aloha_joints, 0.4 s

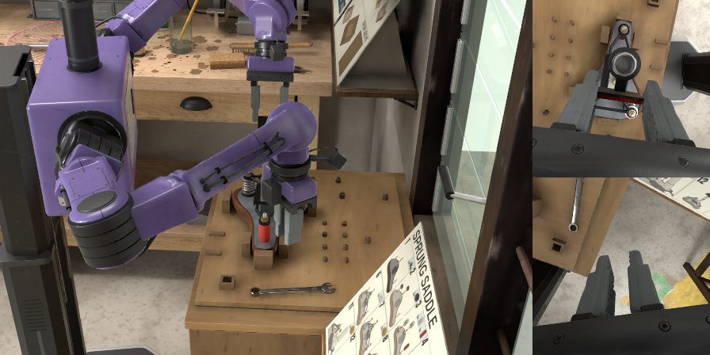R joints 149 79 46 119 64 120 -29, 409 -351 1037, 0 0 -100, 42 -91 0, 19. L joints 129 27 73 103 113 79 -57, 415 -27 1099, -7 -37 -93, -98 18 0, 47. Torso joints 723. Base. Camera 245 -1369 1793, 10 84 -53, 99 -12 1
[2.247, 0.476, 1.277, 1.792, 1.980, 1.385, -0.998, 0.50, 2.598, 1.374, 0.799, 2.073, 1.120, 2.102, -0.510, 0.20, 0.723, 0.000, 0.000, 0.000]

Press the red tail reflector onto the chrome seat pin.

[2.141, 0.484, 1.209, 1.884, 1.910, 1.209, -0.910, 0.39, 2.599, 1.375, 0.799, 2.074, 1.119, 2.102, -0.511, 0.20, 0.723, 0.000, 0.000, 0.000]
